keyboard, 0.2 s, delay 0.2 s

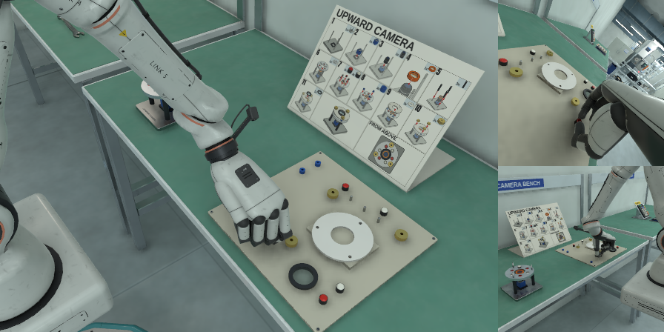R 29 712 560, 6 100 -7, 66 -9 -74, 0, tips 25 49 155, 26 79 158, 9 61 98, -14 58 87, -30 57 78. Camera 720, 0 68 73, 100 0 0

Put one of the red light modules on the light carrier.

> a8 r19 w15
